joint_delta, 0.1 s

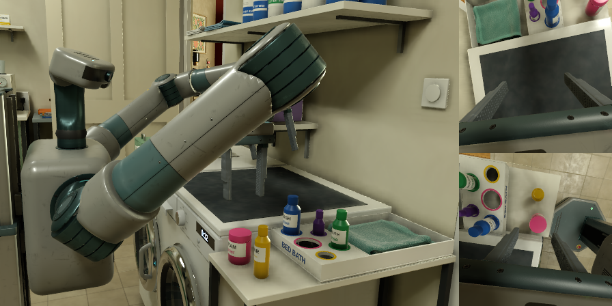R joints 139 33 -107 120 -50 81 -12, 425 -123 173, 1 0 -100, -100 -1 -1, 74. L joints 123 33 -99 88 120 -82 -36, 639 120 217, 14 -30 -94, -99 -1 -15, 128. Torso joints 457. Base. Camera 23 -977 452, 38 90 -19, 92 -39 3

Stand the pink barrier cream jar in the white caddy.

R475502482546465456529500 B500500500
